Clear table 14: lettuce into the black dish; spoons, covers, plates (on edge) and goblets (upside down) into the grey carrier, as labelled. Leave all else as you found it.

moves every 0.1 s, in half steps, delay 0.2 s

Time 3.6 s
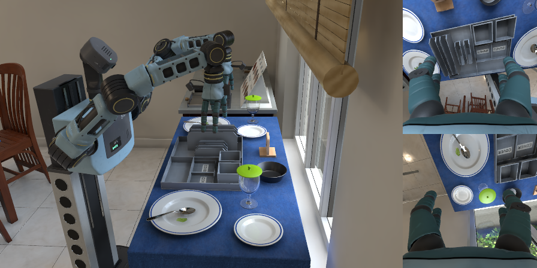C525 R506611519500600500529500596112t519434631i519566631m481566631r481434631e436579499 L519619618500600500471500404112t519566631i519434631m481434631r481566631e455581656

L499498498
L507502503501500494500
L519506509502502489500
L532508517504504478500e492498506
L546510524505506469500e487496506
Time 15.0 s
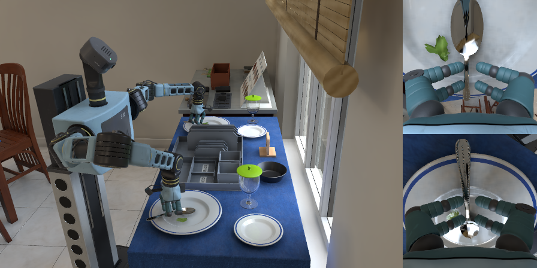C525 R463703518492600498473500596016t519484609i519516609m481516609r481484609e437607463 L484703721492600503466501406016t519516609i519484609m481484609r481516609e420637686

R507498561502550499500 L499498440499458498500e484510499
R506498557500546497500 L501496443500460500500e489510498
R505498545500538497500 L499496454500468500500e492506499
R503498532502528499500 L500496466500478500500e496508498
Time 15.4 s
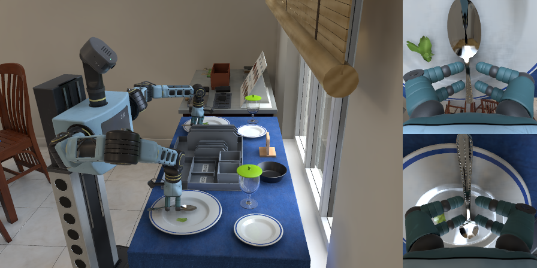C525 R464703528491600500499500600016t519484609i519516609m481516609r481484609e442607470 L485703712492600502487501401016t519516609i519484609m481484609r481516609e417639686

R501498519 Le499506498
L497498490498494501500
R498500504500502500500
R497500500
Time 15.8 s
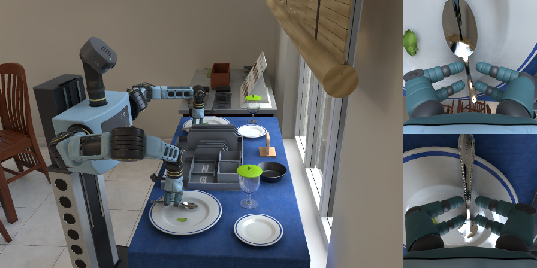C525 R465703533492600501514500599016t519484609i519516609m481516609r481484609e444607473 L485703707492600501499501400016t519516609i519484609m481484609r481516609e416640685

hold
hold
hold
R499484498t500495500i500506500m500506500r500494500 L499484498t500506500i500494500m500494500r500506500
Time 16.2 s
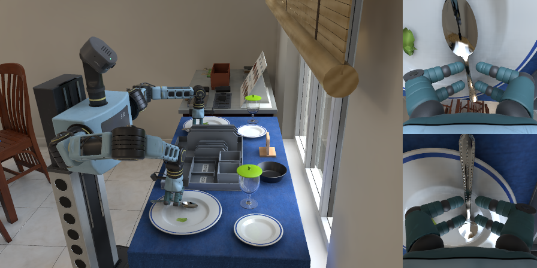C525 R465703534492600501514500599016t519484609i519516609m481516609r481484609e444607473 L485703707491600500500500400016t519516609i519484609m481484609r481516609e417640686

R503472493500498500500 L501472504500498497500t500512504i500487504m500487504r500513504
R517464468500488497500 L511462529500494497500t500511503
R537466437500476493500 L521462561500486497500
R555476405500462490500 L536472592500480500500i500497501
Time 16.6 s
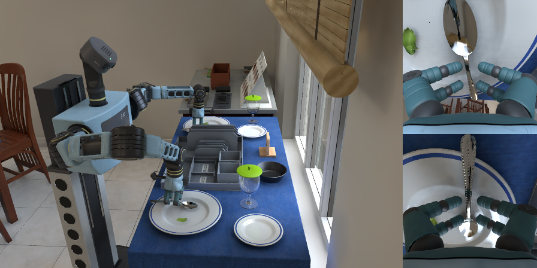C525 R466700533492600501514500599024t519479609i519520609m481520609r481480609e443606472 L485701708492600500501500400031t519524612i519477611m481477611r481523611e417639686

R567488387501454487500 L544482611502476499500m500499500
R560496394499458488500 L540490602502478499500
R544498417499468491500 L531492581503484498500
R525498448498480494500 L516492550503490498500
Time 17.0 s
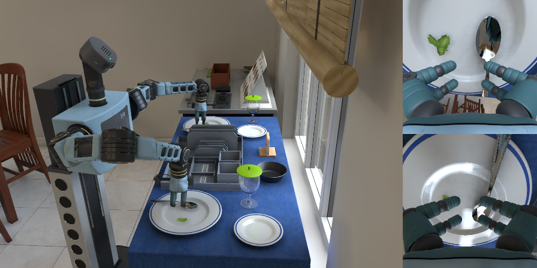C525 R474697520497600501495499600026t519479609i519521609m481521609r481478609e436606462 L491697721492600498511499401040t519528612i519472613m481472613r481529613e430634686

R511498475 L507494527
hold
hold
R499500498
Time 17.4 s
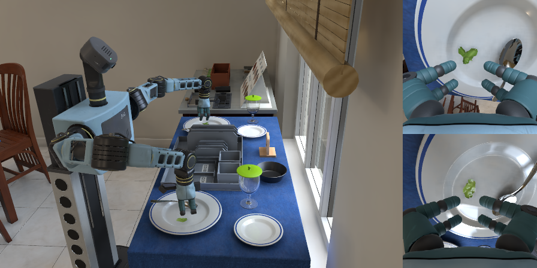C525 R479697511500600501484499599026t519479609i519522609m481521609r481478609e434607460 L494696729493600498516499401040t519528612i519472613m481472613r481529613e436632685

hold
R497502500 L499500498
R497512500 L499512498
R497526500 L499526498
R497538500 L499532498
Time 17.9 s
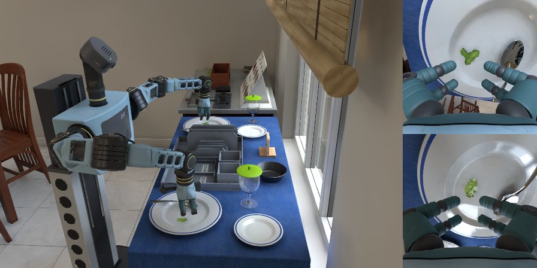C525 R479697511500600500483500599026t519479609i519522609m481522609r481478609e434607460 L494696730493600499517500401040t519528612i519472613m481472613r481529613e437631685

R497542500 L497532500
R497538500 L497524500
R496534501 L496518498
R497524500 L497512492
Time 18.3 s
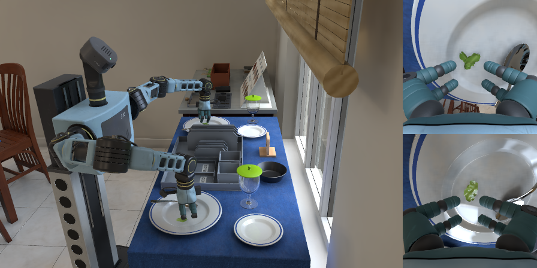C525 R479702511500600500483500599026t519479609i519522609m481522609r481478609e436610461 L494701730493600499517500401040t519528612i519472613m481472613r481529613e438631684

R497516500 L500510486
L500510483
R499504498 L501510480
L500510486
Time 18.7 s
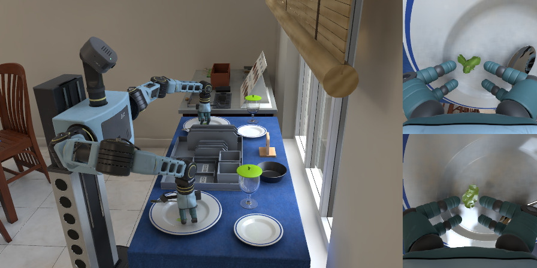C525 R479706511500600500483500599026t519479609i519522609m481522609r481478609e437611461 L494704729493600499517500401040t519528612i519472613m481472613r481529613e438631684

L499510491
hold
Rt500499501i500500501m500500501r500500501 Lt500501501
hold
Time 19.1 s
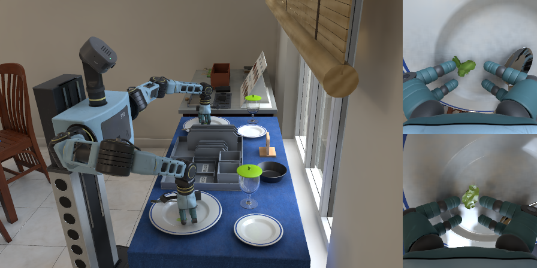C525 R479706511500600500483500599026t519479609i519521609m481521609r481479609e437612461 L494705727493600499517501401040t519528612i519472612m481472613r481529613e437632684

Li500499501
hold
Rr500499501 Lt500502502
hold
